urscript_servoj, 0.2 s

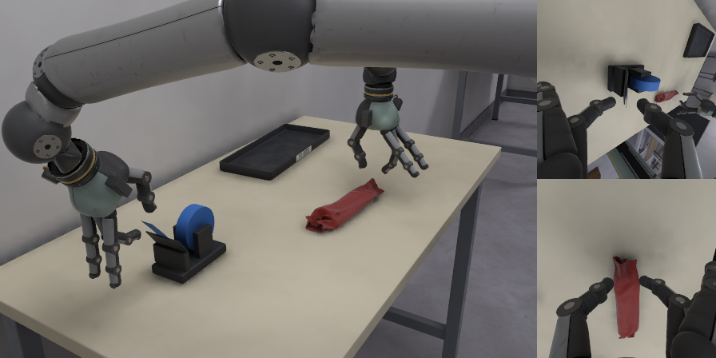R joints 102 16 -118 85 -67 13 -29, 577 -96 71, 0 -1 -100, -99 -13 0, 36, tips 0 -28 145, 23 102 129, 0 26 146, -23 101 131. L joints 102 50 -135 46 -49 67 -152, 632 464 133, 13 -61 -78, 19 -76 63, 30, tips 0 24 145, 23 -99 132, 0 -23 146, -23 -103 129. Torso joints 712. Base. Camera -31 864 510, 64 -66 -39, -72 -69 -2
servoj([1.7830, 0.2855, -2.0618, 1.4825, -1.1631, 0.2293, -0.5040]) # right
rq_move(182) # right
set_thumb([0.000, -0.028, 0.145]) # right
set_index([0.023, 0.102, 0.129]) # right
set_middle([0.000, 0.026, 0.146]) # right
set_ring([-0.023, 0.101, 0.131]) # right
servoj([1.7814, 0.8653, -2.3521, 0.8037, -0.8583, 1.1656, -2.6555]) # left
rq_move(195) # left
set_thumb([0.000, 0.024, 0.145]) # left
set_index([0.023, -0.099, 0.132]) # left
set_middle([0.000, -0.023, 0.146]) # left
set_ring([-0.023, -0.103, 0.129]) # left
set_torso([0.712])
set_base([0.000, 0.000, 0.0000])

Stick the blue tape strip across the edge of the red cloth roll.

rq_move(181) # right
set_index([0.023, 0.103, 0.129]) # right
set_middle([0.000, 0.026, 0.147]) # right
set_ring([-0.023, 0.103, 0.128]) # right
servoj([1.7581, 0.8689, -2.3199, 0.8179, -0.8474, 1.1346, -2.6422]) # left
set_index([0.023, -0.102, 0.129]) # left
set_base([0.000, 0.000, -0.0002])
